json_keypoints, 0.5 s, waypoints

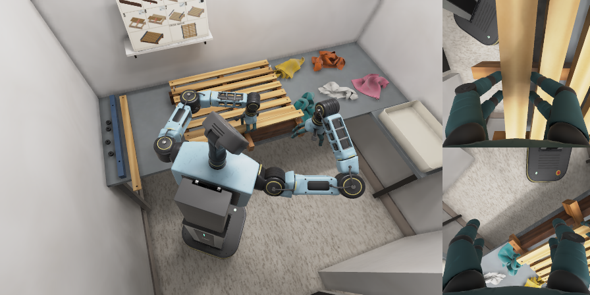R 362 -350 315, 0 0 -100, 0 100 0, 112, tips 19 -66 131, 19 66 131, -19 66 131, -19 -66 131. L 433 -56 158, -1 1 -100, 81 59 0, 39, tips 18 27 130, 19 -28 131, -19 -28 131, -19 27 130. Base. Camera -299 -115 1245, 45 13 -88, 30 -95 2
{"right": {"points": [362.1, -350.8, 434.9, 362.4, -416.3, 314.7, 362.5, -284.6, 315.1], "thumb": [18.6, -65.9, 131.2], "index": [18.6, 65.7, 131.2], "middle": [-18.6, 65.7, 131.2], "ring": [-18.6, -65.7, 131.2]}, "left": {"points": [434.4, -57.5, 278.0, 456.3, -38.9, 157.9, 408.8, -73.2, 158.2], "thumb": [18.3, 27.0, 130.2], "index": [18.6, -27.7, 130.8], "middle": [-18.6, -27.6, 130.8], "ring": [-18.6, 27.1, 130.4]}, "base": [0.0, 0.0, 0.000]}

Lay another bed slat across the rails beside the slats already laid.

{"right": {"points": [362.1, -350.7, 434.9, 362.4, -416.4, 314.8, 362.4, -284.7, 315.0]}, "left": {"points": [434.6, -58.1, 275.7, 450.2, -43.5, 155.7, 414.9, -69.0, 155.9], "thumb": [18.3, 8.0, 124.2], "index": [18.6, 5.3, 116.8], "middle": [-18.6, 5.3, 117.8], "ring": [-18.6, -3.0, 118.4]}}
